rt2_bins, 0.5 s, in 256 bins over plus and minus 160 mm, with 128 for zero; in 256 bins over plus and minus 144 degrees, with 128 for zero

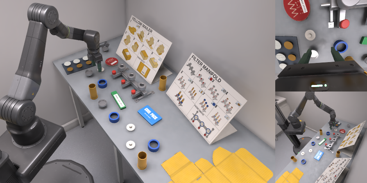R 649 -29 84, 0 -1 -100, -50 -87 1, 68. Base. Camera -348 -769 1087, 64 29 -71, 41 -91 0

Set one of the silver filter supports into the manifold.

0 117 170 111 128 128 128 98 128 128 128
